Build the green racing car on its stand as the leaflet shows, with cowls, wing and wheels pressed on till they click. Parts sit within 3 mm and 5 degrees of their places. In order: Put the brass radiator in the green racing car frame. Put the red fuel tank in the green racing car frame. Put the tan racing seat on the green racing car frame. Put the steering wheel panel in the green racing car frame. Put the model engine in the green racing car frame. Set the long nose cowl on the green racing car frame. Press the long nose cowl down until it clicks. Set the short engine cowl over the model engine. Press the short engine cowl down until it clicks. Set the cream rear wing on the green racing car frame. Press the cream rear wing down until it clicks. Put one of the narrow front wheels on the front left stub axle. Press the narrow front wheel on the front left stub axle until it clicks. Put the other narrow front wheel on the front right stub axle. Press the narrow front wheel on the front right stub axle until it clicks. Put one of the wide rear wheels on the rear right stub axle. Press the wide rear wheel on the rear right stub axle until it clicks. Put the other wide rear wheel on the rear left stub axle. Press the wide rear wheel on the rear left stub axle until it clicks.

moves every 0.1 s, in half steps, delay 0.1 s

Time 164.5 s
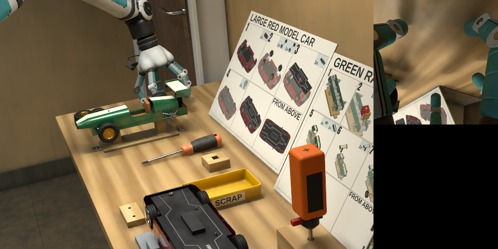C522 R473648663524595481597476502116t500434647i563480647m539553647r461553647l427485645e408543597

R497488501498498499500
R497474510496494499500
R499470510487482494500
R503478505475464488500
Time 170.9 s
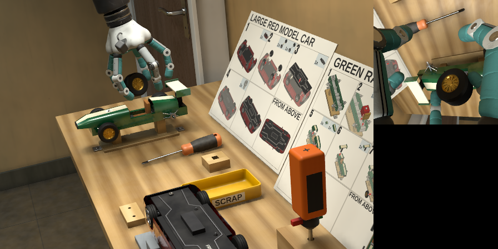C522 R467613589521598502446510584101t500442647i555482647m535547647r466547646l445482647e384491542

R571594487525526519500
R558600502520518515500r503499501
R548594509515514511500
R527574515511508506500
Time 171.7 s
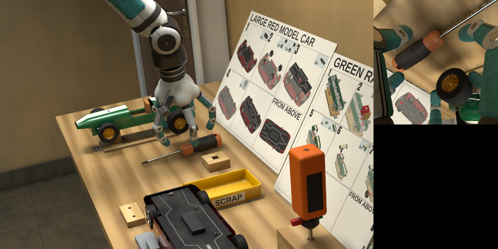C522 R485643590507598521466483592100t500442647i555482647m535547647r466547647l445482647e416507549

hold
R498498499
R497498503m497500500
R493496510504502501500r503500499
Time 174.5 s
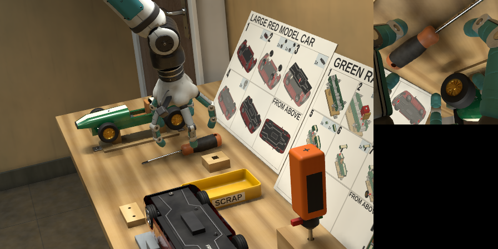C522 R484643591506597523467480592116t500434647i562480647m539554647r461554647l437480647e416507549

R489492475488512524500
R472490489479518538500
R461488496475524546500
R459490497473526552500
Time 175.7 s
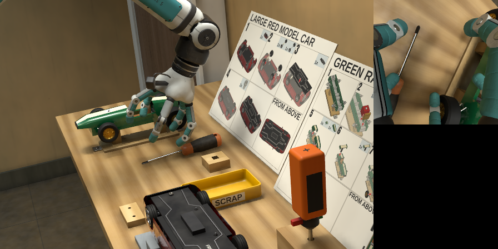C522 R468638589449586499506505600115t500434647i563480647m539554647r460549647l437479647e428521556

R489500520r501506500
R489502522r500509500
R489502520r501513500
Rr502517499
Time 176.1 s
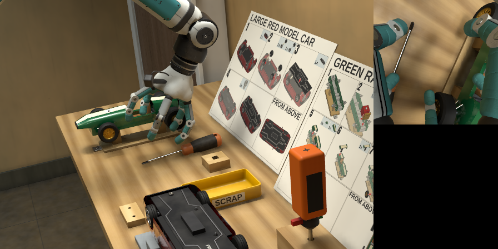C522 R468638591449586500508504600112t500434647i563480647m539554647r457539647l437479647e427521557

R494504504r503521499
R500504485r504523499
R506504468r503525498
R510502463r502521498
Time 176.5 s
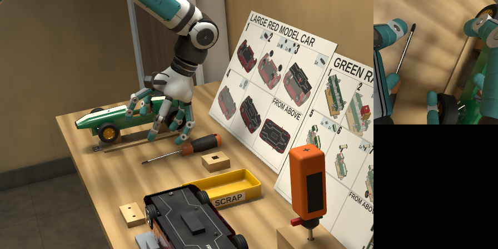C522 R468638589449586500508504600115t500434647i563480647m539554647r460549647l437479647e427521556

R510498470r502515498
R504498480r501499500
Rr500490501
Rr499488501
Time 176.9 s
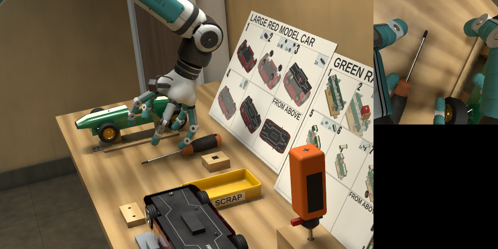C522 R470639584448586499505504600122t500434647i563480647m539554647r462564645l437479647e428521554

Rr500492501
R501498492
R505498478
R505498478
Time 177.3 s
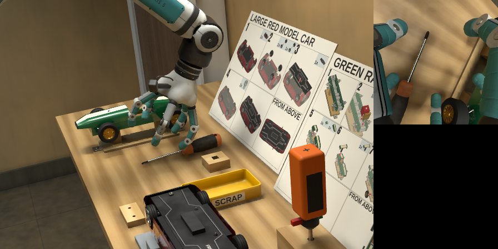C522 R470639583448586499505504600117t500434647i563480647m539554647r461554646l437479647e429521554

R499498497
R492498518
R488498530
R488498530
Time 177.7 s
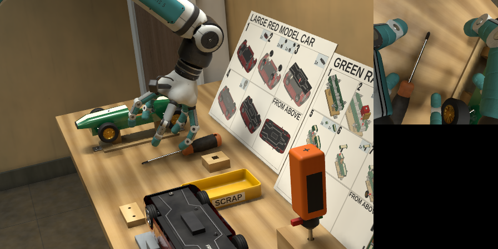C522 R470639584448586499505504600116t500434647i563480647m539554647r462553646l437479647e429521553

R490498524
R493498517
R493498517
R490500518r501505500
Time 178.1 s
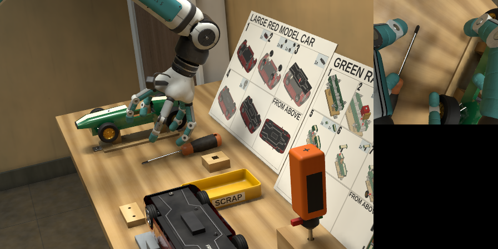C522 R468638589449586499506504600114t500434647i563480647m539554647r460548647l437479647e428521556

R489500520r500507500
R489502522r500511500
R488502524r501515500
R488504524r503519499
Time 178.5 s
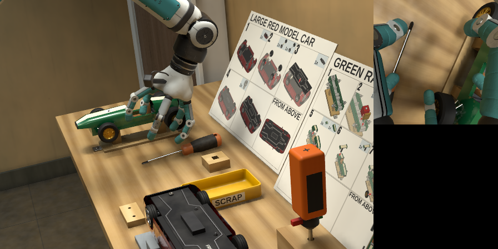C522 R468638591449586501508504600111t500434647i563480647m539554647r457539647l437479647e427521557

Rr503523499
R493504510r504526499
R497504497r504529498
R501504484r503530497
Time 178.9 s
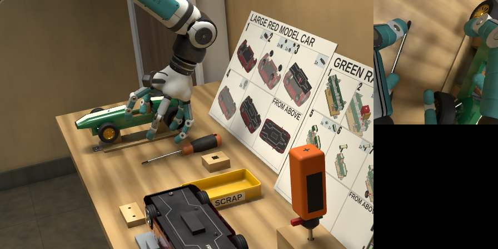C522 R468638592450586502510504599111t500434647i563480647m539554647r457539647l437479647e427521557

R504502474r502529496
R507500473r502526496
R509498473r502520496
R507498479r503513497
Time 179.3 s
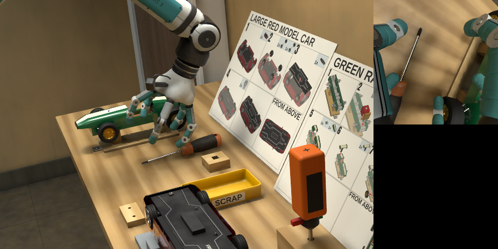C522 R469639586449586500506504600122t500434647i563480647m539554647r462564645l437479647e428521555

Rr501505499
R500498494r500498500
Rr500494501
R499498497r499486503
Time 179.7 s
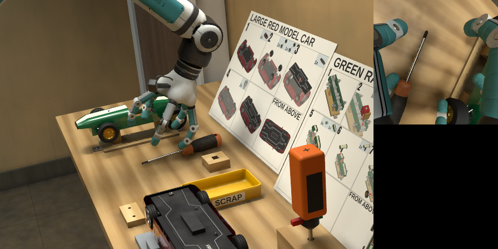C522 R470639584448586499505504600125t500434647i563480647m539554647r464570644l437479647e428521554

R501490492r500487503
R504474480r498488502
R497460478499500496500t500495500i505498500m503503500r496497501l495499500
R476452490499500489500t500492500i508497500m505506500r494503500l492498500
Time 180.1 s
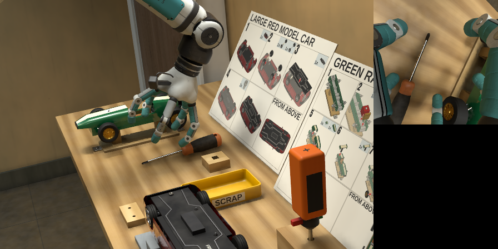C522 R470635582449586499505504600118t500434647i563480647m539554647r462556647l437479647e428520553

R453444504502500482500t500489500i510496500m506509500r494507500l490497500
R433432512502500475500t500489500i511496500m507509500r493509500l489496500
R423424517500500473500t500489500i511497500m507509500r493509500l489496500
R416418519500500473500t500490500i511497500m507509500r493509500l489496500
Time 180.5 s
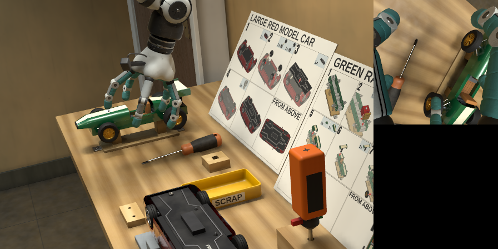C522 R459622583463593499506503600142t500421647i575475647m546564647r454564647l425476647e413505549

R414416519500500473500t500492500i509497500m505508500r495507500l492497500
R412416518500500473500t500495500i505498500
R415420517500500475500
R424428515500500475500
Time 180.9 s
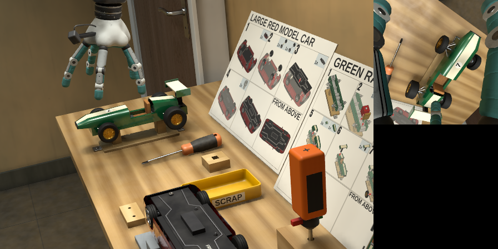C522 R441605588484599500506501600158t500410647i586472647m553573647r447572647l415472647e384490540

R437440513501500477500
R455458509501500484500
R473474504501500492500
R491488501
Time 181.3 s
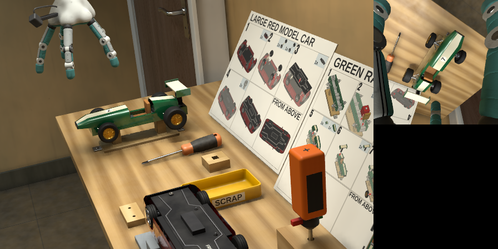C522 R429593591500600500507500600158t500410647i586472647m553573647r447572647l415472647e364487527

hold
hold
hold
R499498497
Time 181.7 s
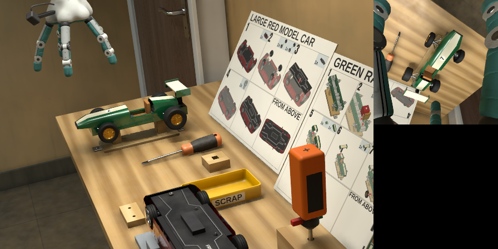C522 R429593591500600500506500600158t500410647i586472647m553573647r447572647l415472647e363487526

hold
hold
hold
hold
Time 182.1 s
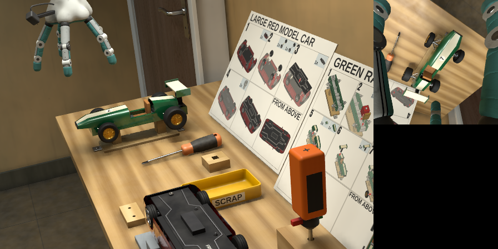C522 R429593591500600500506500600158t500410647i586472647m553573647r447572647l415472647e363487526

hold
hold
hold
hold
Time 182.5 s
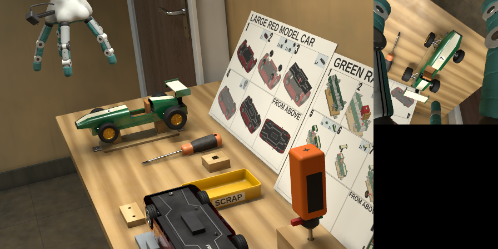C522 R429593591500600500506500600158t500410647i586472647m553573647r447572647l415472647e363487526

done
